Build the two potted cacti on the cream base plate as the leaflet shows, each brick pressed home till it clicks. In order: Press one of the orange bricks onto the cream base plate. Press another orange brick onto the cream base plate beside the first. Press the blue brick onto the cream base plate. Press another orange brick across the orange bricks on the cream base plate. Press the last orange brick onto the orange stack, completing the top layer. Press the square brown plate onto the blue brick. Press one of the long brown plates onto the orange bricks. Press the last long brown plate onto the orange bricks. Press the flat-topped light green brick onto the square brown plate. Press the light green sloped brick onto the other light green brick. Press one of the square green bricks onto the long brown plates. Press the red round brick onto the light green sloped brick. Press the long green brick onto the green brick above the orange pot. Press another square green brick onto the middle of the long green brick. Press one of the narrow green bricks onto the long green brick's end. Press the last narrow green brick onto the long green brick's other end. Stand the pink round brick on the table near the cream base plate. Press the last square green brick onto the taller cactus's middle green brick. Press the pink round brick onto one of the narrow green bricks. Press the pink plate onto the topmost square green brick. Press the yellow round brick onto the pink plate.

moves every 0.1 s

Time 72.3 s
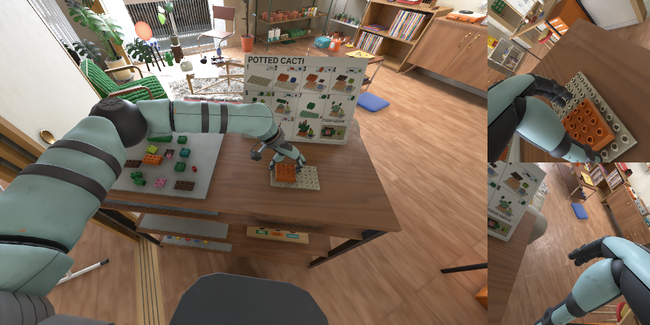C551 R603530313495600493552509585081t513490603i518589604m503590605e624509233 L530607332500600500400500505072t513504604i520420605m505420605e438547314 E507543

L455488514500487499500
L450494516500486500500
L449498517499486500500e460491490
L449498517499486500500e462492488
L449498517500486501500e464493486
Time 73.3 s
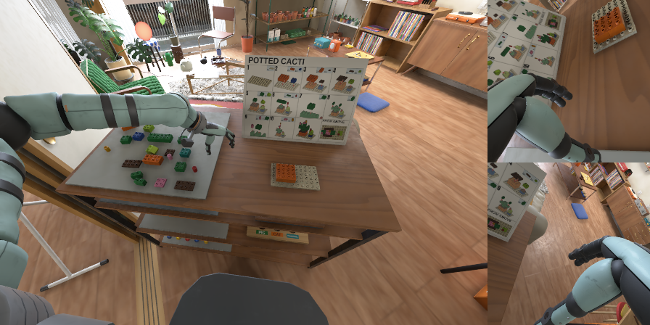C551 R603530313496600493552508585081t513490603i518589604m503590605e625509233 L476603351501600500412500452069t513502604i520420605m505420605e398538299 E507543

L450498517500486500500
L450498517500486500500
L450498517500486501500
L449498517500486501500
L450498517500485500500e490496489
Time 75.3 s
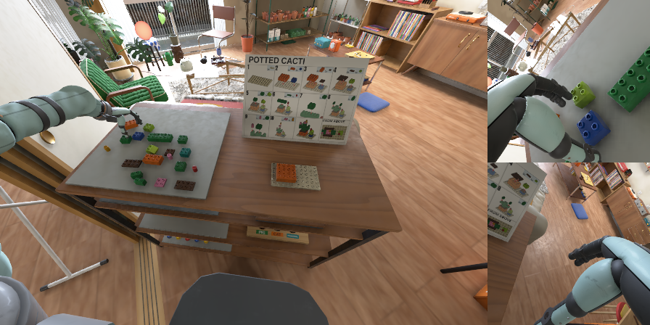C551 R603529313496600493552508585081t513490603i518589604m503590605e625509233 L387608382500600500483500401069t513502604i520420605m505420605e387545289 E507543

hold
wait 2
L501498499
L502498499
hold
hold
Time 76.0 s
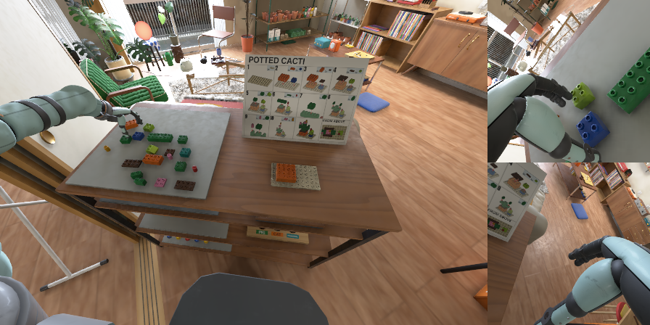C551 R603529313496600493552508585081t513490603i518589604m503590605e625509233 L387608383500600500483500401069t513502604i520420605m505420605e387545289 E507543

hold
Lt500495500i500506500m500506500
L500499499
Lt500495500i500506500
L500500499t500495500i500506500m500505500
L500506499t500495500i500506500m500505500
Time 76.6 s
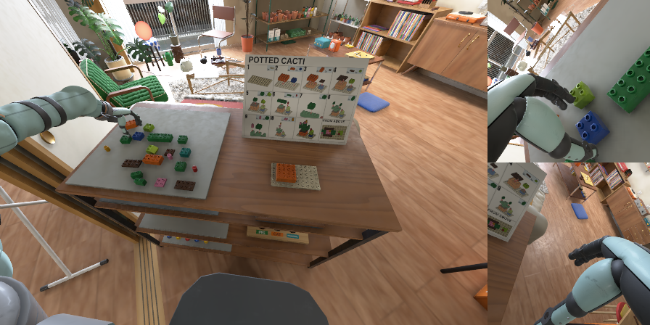C551 R603529313496600493553508585081t513490603i518589604m503590605e625509233 L387609383500600500483500401055t513496604i520428605m505427605e387545290 E507543

L500512499500499500500t500495500i500506500m500505500
L501513499t500495500i500505500m500505500
L500511498t500495500i500505500m500505500
L500507498t500495500i500505500m500505500
L501504499t500496500i500505500m500505500
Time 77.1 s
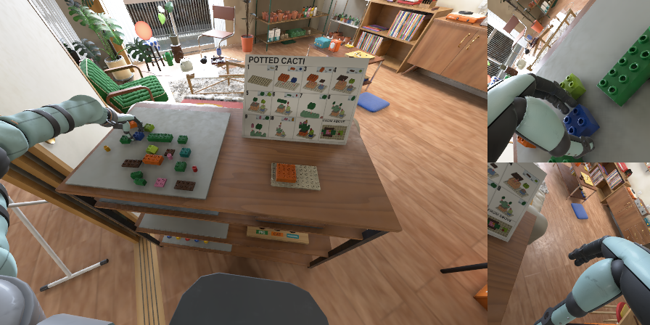C551 R603529313496600493552508585081t513490603i518589604m503590605e625509233 L387615383500600500484500401041t513488604i520436605m505435605e388549290 E507543

L501501499t500496500i500505500m500504500
Lt500496500i500505500m500504500
Lt500496500i500504500m500504500
Lt500496500i500504500m500504500
Lt500496500i500504500m500504500
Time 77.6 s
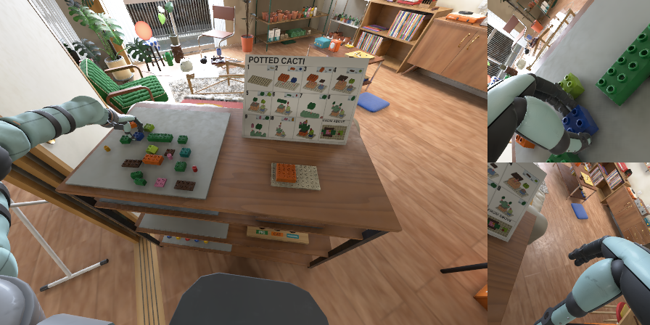C551 R603529313496600493553508585081t513490603i518589604m503590605e625509233 L387616383500600500484500401029t513484605i520442605m505441605e388549291 E507543

Lt499500500i499500500m500504500
Li500499500m500502500
L500496499t500490498i499504499m500503499
L500487499t502480496i499509498m500506498
L501478498t503474492i499512497m500510496
L507474496i499512497
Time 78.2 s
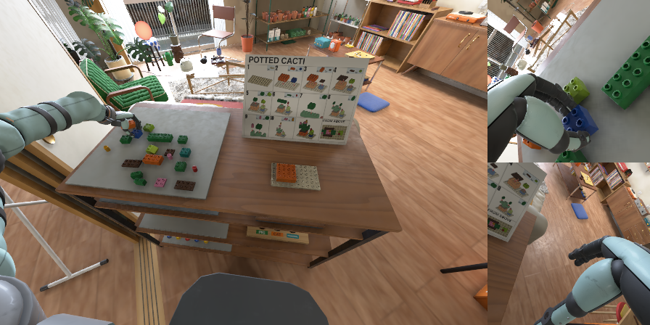C551 R603529313496600493553508585081t513490603i518589604m503590605e625509233 L387611383500600500484500401026t513481604i520443605m506442605e387547290 E507543

L514474494t502476492i499514496m499512495
L527479490t502477493i498514496
L540485487500500500500e498478494
L547492485500499500500e501479497
L550497484e504483501
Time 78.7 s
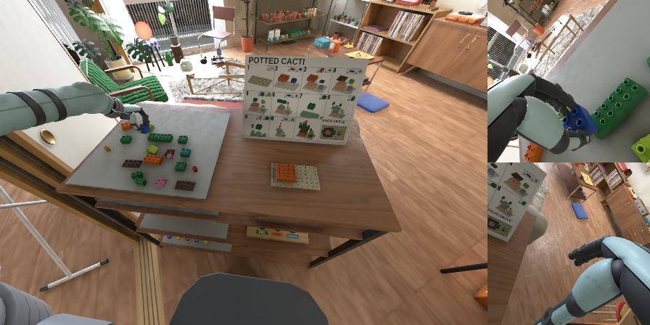C551 R603529313496600493553508585081t513490603i518589604m503590605e625509233 L404602378500600501485501401026t513481604i520443605m505442605e385535286 E507543

L551499483e505489505
L551499483
L551499483
L551499484
L550499484
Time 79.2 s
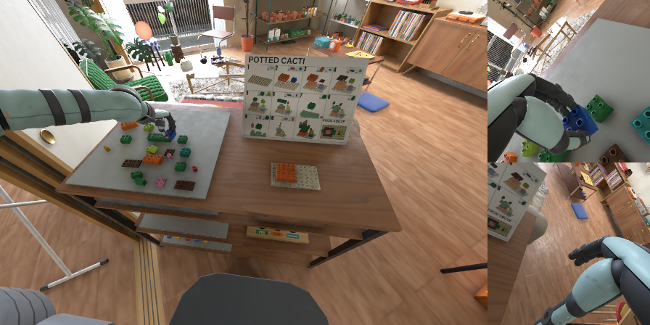C551 R603529313496600493553508585081t513490603i518589604m503590605e625509233 L432602369500600500485500401026t513481604i520443605m505442605e389531289 E507543

L550500483500499499500
L550499483
L551499484e523498519
L550499484e528498521
L550499483e531499521
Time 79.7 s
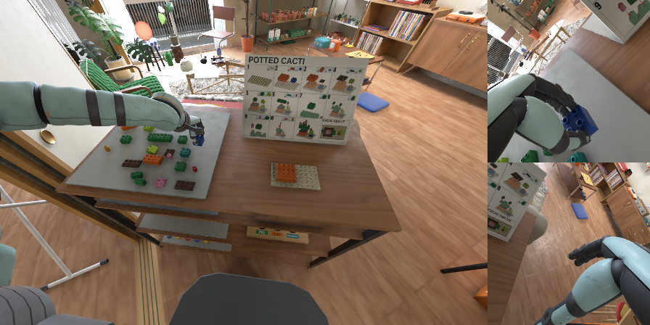C551 R603529313496600493553508585081t513490603i518589604m503590605e625509233 L460603361500600501486501401026t513481604i520443605m505442605e400530298 E507543

L550500483
L550499484500499500500
L550499484
L550499484
L549499483
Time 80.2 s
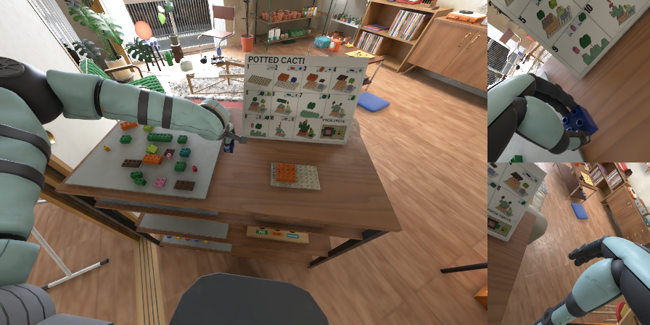C551 R603529313496600493553508585081t513490603i518589604m503590605e624509233 L489603352500600500487500401026t513481604i520443605m505442605e419530308 E507543

L549499483
L549499484e546499508
L549500484
L549499484
L549499484500499499500
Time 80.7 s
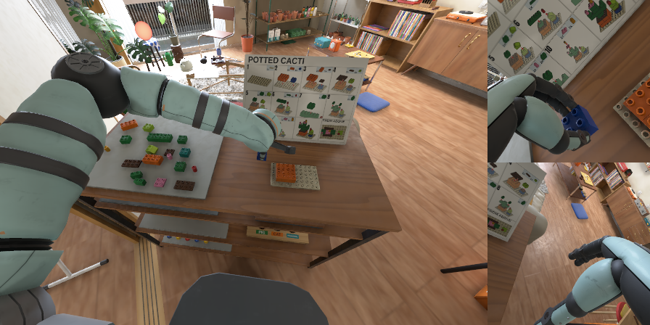C551 R603530313496600493553508585081t513490603i518589604m503590605e624509233 L517604344500600500487500401026t513481604i520443605m505442605e444531312 E507543

L549499483
L549499483
L548500484
L545501485
L538506487501500499500
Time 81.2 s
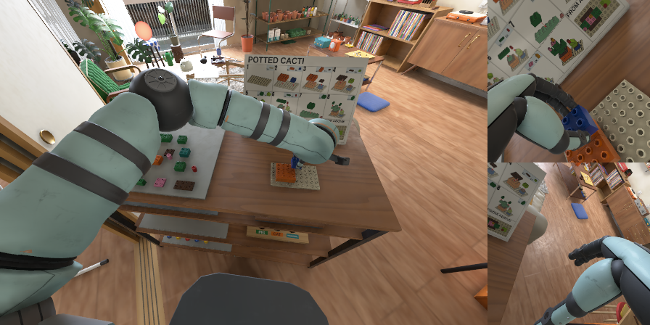C551 R603529313496600493553508585081t513490603i518589604m503590605e624509233 L544605335500600499488499401026t513481604i520443605m505442605e470535308 E507543

L530511490
L519514494
L509515496
L502512498
L499506499
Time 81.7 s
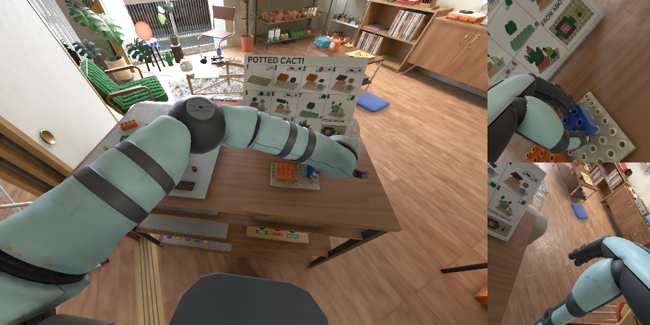C551 R602529313496600493553508585081t513490603i518589604m503590605e624509233 L554612332500600500488500401026t513481604i520443605m505442605e480543304 E507543

L498503499
hold
L499500499
hold
hold
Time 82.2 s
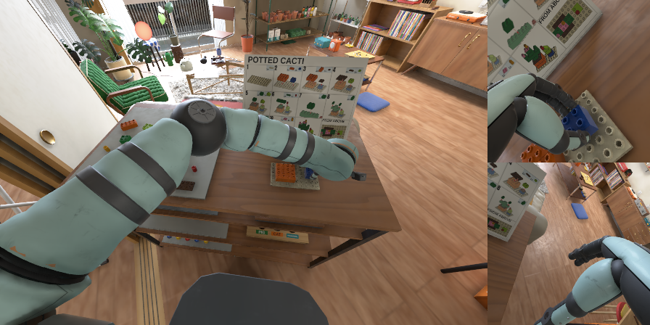C551 R603529313496600493552509585081t513490603i518589604m503590605e624509233 L554614332500600500488500401026t513481604i520443605m505442605e480544304 E507543

hold
L498499500500499500500
hold
L498500499501499498500
L497501499501499496500e498500502
L498501500
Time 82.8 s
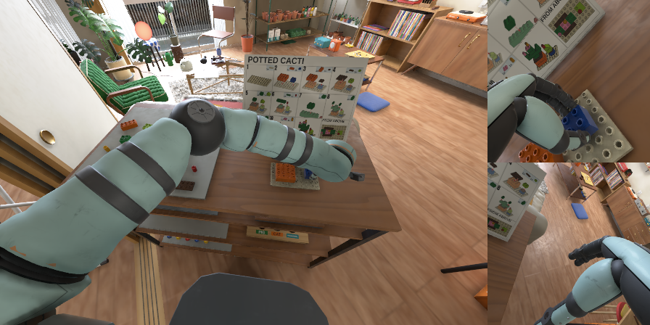C551 R602529313496600493552509585081t513490603i518589604m503590605e624509233 L553615332503600501490501401026t513481604i520443605m505442605e479543304 E507543

L500500500
L500500500
L498499500
L497499499
L497499499
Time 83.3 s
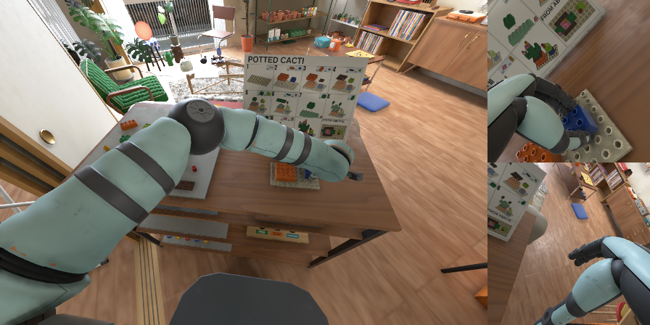C551 R603529313496600493552508585081t513490603i518589604m503590605e624509233 L553615333504600501490501401026t513481604i520443605m505443604e479543304 E507543

L498499498
L499500497
L500503498
L500506499
L499507499
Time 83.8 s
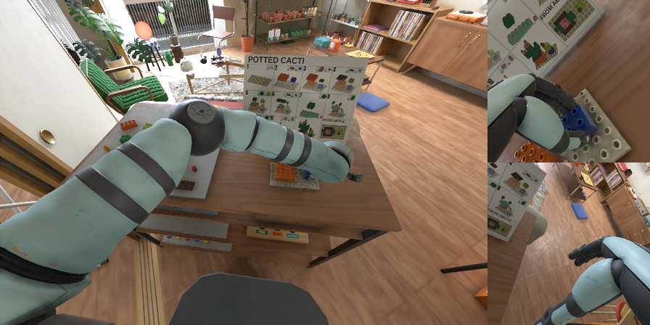C551 R603529313496600493552508585081t513490603i518589604m503590605e624509234 L554616333504600501490501401026t513481604i520443605m505443604e480544304 E507543

L499506499t501476493m500511497
hold
hold
L499502499
L499500499
L500500499
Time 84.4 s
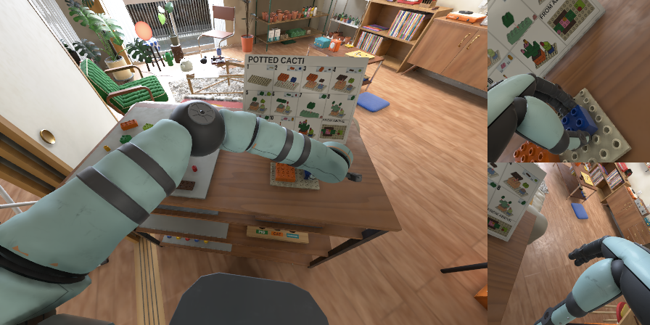C551 R603529313496600493553509585081t513490603i518589604m503590605e624509234 L554616333504600501490501401026t513481604i520443605m505443605e480544304 E507543

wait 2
L499500499
Lt501481495i499510497m500508497
Lt500494499i500503499m500503499
L498499500t500501500i500499500m500499500
Lt500501500i500499500m500499500
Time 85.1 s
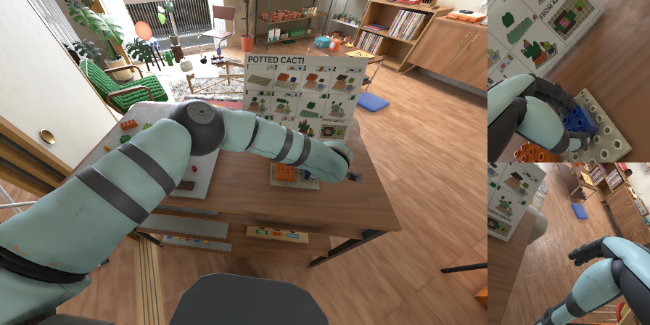C551 R603529313496600493552508585081t513490603i518589604m503590605e624509233 L553616333504600501490501401029t513483605i520442605m506442605e479544304 E507543

L499497499t500501500i500498500m500498500
L499489499t500502500i500497500m500497500
L497479499500499500500t500505500i500494500m500494500
L490474500500495500500t500510500i500489500m500489500
L480474502500491500500t500513500i500485500m500485500
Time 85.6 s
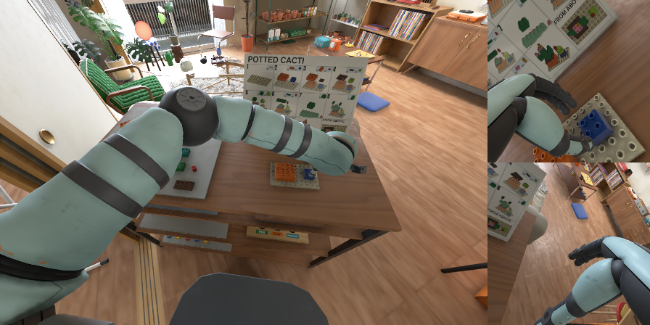C551 R602529313496600493552508585081t513490603i518589604m503590605e624509233 L550608333504600501495501400044t513490605i520433605m506433605e477539305 E507543

L466481503500488501500t500516500i500483500m500483500e483476505
L454488505500485501500t500517499i500482500m500482500e476478507
L448493506500484501500i500487499m500486500
L446497506499484501500t500507499i500493499
L446498506499484501500
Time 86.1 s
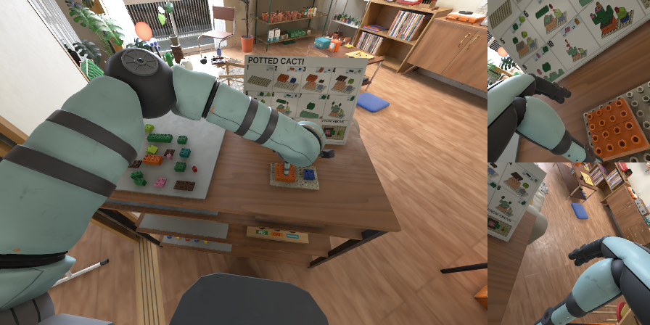C551 R603530313496600493552509585081t513490603i518589604m503590605e624509233 L525604337503600502523501403081t513509604i520414605m506412605e463528309 E507543

L447499506499484501500
L447499506499484501500
L446498506500484501500
L445498506500484501500i500499500
L446498506499484501500
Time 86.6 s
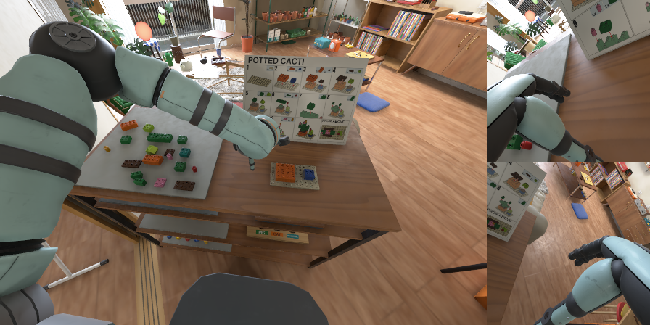C551 R603530313496600493552509585081t513490603i518589604m503590605e624509233 L496603340502600502550501414081t513510604i520412605m506411605e445521310 E507543

L446498506499484501500
L446499506499483501500
L446499506499483501500
L446498506499484501500
L446498506499484501500
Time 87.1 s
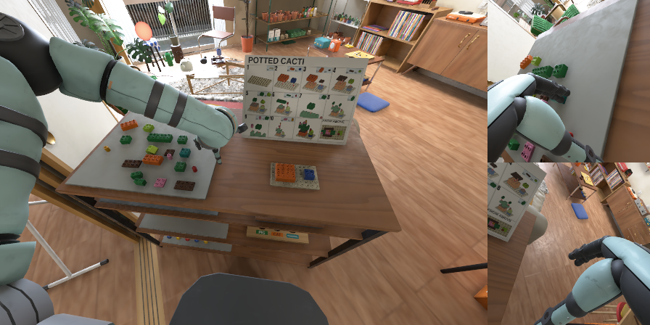C551 R603530313495600493552509585081t513490603i518589604m503590605e624509233 L467603344502600501574500433081t513510604i520411605m506411605e427518307 E507543

L446498506500484501500
L447498506500484501500
L447498506499484501500
L447499506499485501500
L448499506500485501500
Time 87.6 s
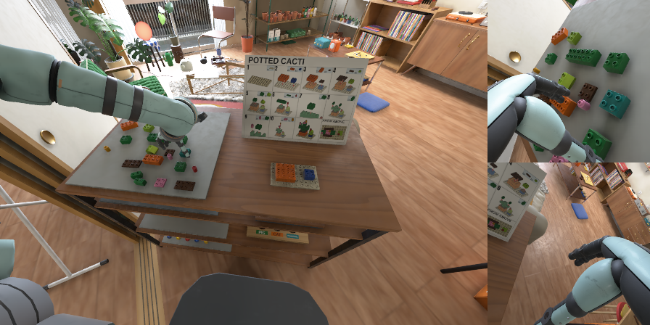C551 R603530313496600493552508585081t513490603i518589604m503590605e625509233 L438603348500600500591500458081t513510604i520411605m506411605e411517301 E507543

L449498505500485501500
L451498505500485500500
L458502504500487500500
L466506503500490501500
L478510502500492501500
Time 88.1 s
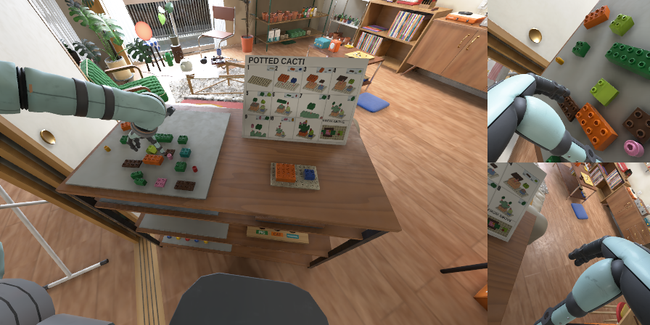C551 R603530313496600493552508585081t513490603i518589604m503590605e625509233 L415605350500600500598500481081t513510604i520411605m506411605e401520296 E507543

L488512501500494501500
L495507500500497500500
L499501499501499500500
hold
L500498499
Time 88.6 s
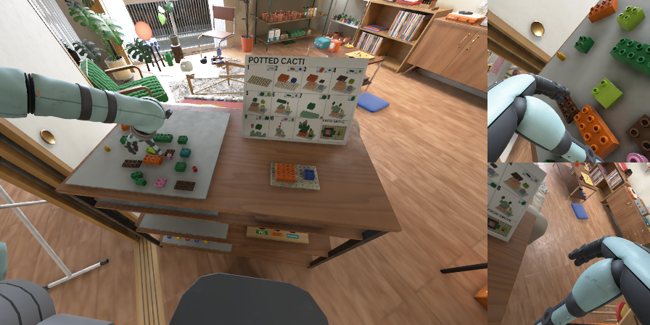C551 R603530313496600493552508585081t513490603i518589604m503590605e625509233 L413608351500600500599500485081t513510604i520411605m506411605e401522297 E507543

Lt500494501i500504501m500503500
Lt500492501i500507501m500505500
L500501499
L501508499t500497500i500504500m500505500
L502513499t500498500i500501500m500502500
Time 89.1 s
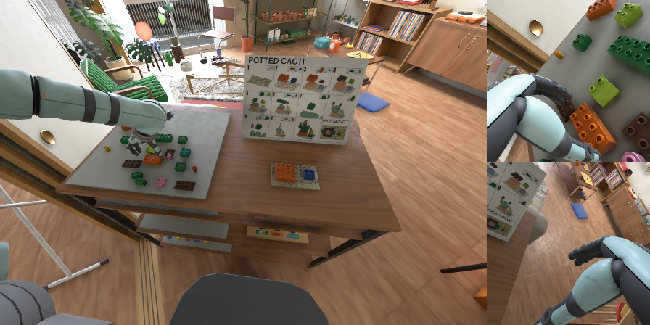C551 R603530313496600493552508585081t513490603i518589604m503590605e625509233 L414610351500600500599500485071t513502605i520419606m506417605e401523297 E507543

L501514499t500490501i500504501m500505500
L500511499t500498500i500501500m500501500
L500507498t500502500m500501500
L500504499i500499499
hold
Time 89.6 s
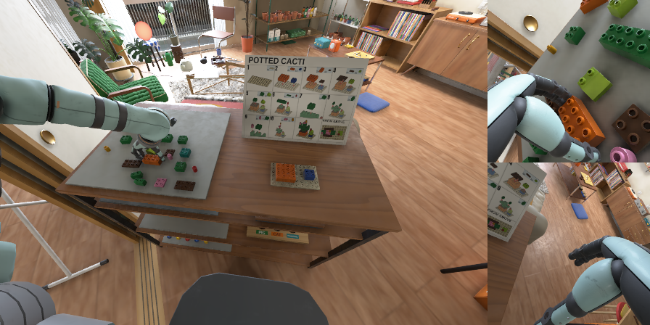C551 R603530313496600493552508585081t513490603i518589604m503590605e625509233 L414616351500600500599500485068t513501605i520420605m506419605e402526299 E507543

L499499499i500499500
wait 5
L499499499
hold
hold
hold
Lt500496500i500504500m500505500
hold
Li500504500m500505500
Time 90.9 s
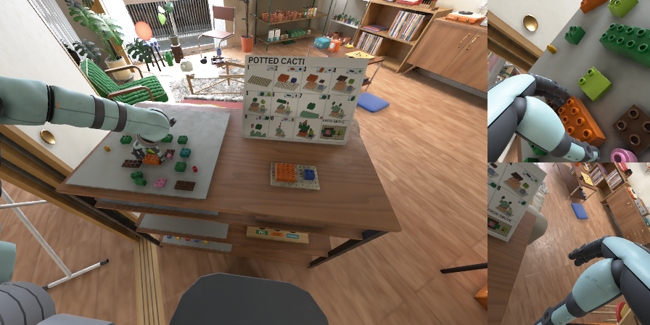C551 R603530313496600493552508585081t513490603i518589604m503590605e625509233 L414616351500600500599500485063t513498605i520423606m506423605e402526299 E507543

Lt500497500i500504500m500505500
Lt500501500i500504500m500505500
Li500504500m500499500
Lt500492500i500502500m500503499
Lt501475499i499508500m500509499
Lt502462494i499515499m499517497
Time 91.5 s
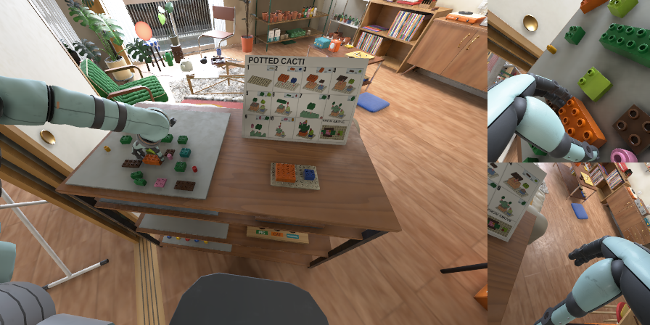C551 R603530313496600493552508585081t513490603i518589604m503590605e625509233 L414616351500600500599500485059t513497605i520426605m506426605e402526299 E507543

Lt503461493i499518499m499519497
L500493498t503461491i499520498m499521495
L500483498
L504476498500503500500
L510473498500507500500m500521496
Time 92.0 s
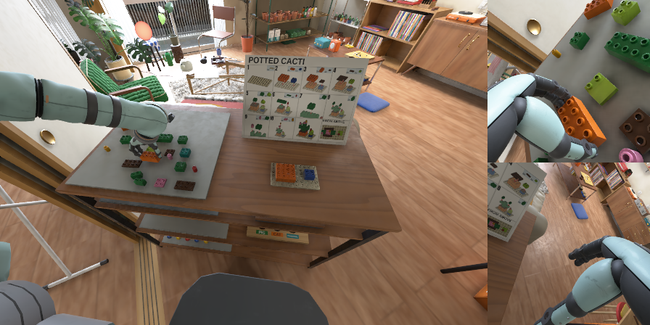C551 R603530313496600493552508585081t513490603i518589604m503590605e625509233 L415610350500600501599500483057t513496605i520426605m505426605e401523297 E507543

L521476496499511500500
L535482494499515500500
L545489493500518500500
L550495493500518500500
L551498492500518500500
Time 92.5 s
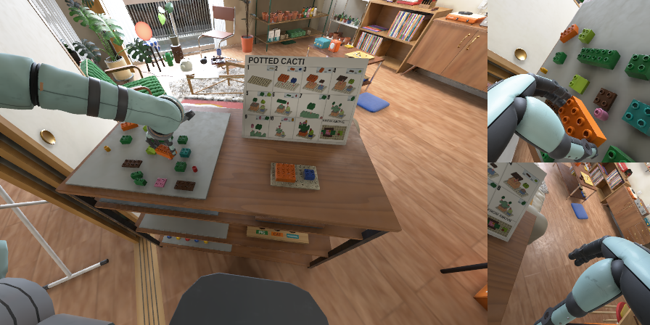C551 R603530313496600493553508585081t513490603i518589604m503590605e625509233 L435602348499600500590501456057t513496605i520426605m506426605e407518299 E507543

L551499492500519499500
L551499492500519499500
L550499492500518500500
L550499492500518500500
L551499492500519499500
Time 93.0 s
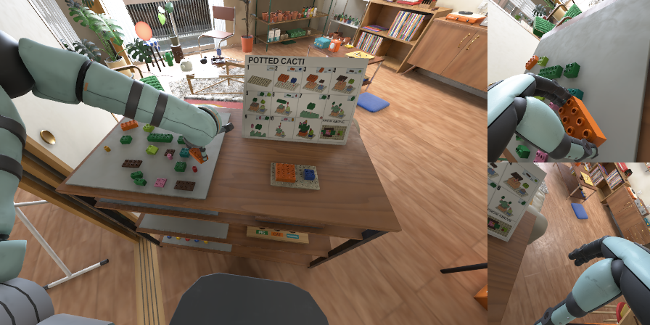C551 R603530313496600493553508585081t513490603i518589604m503590605e625509233 L463602344499600500568501427057t513496605i520426605m506426605e421517305 E507543

L550499492499518499500
L550499492499518499500
L550499493500519499500
L550499493500519499500
L550498492500519499500
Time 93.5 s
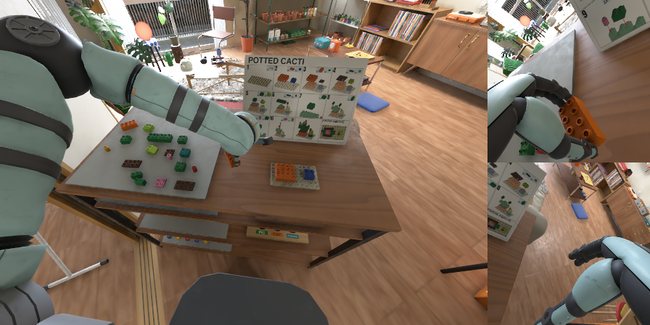C551 R603530313496600493553508585081t513490603i518589604m503590605e624509233 L492602340499600499538500408057t513496605i520426605m506426605e437520310 E507543

L550498492501518499500
L550499493501518499500
L549499493500519499500
L545500493500518499500
L540502494500515499500
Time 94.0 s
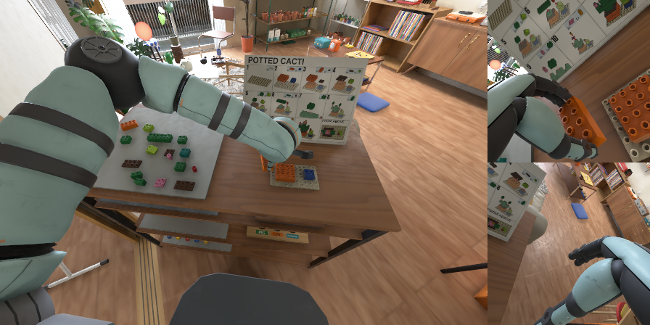C551 R603530313496600493553508585081t513490603i518589604m503590605e624509233 L519603336499600500504500400057t513496605i520426605m506426605e453526311 E507543

L531506496500513499500
L519511497500510499500
L509512498500506498500
L501508500
L498504500501501499500
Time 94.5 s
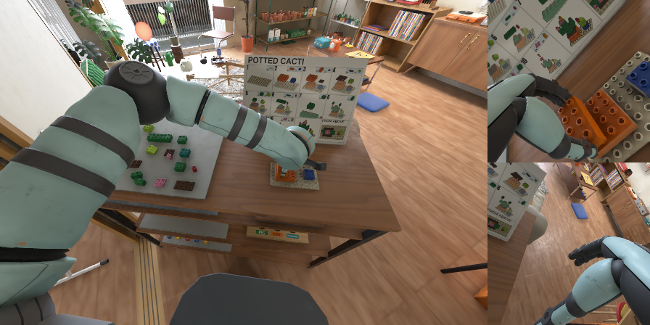C551 R603530313496600493552508585081t513490603i518589604m503590605e624509233 L530608335500600499489499401057t513496605i520426605m506426605e459533311 E507543

L499502499
L499501499
hold
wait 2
L499499499
hold
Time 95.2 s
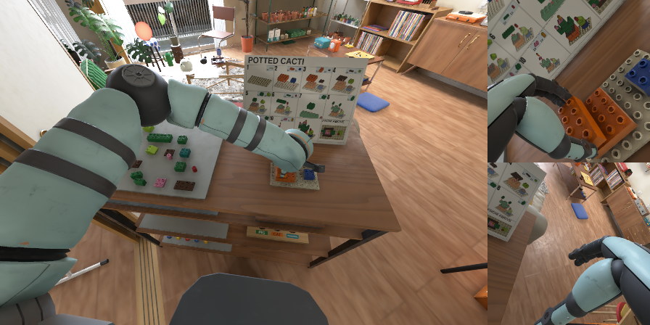C551 R603530313496600493552509585081t513490603i518589604m503590605e624509233 L530610335500600500488500401057t513496605i520426605m506426605e459534311 E507543

L498499499
hold
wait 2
L499499499
L499501500
L498501500
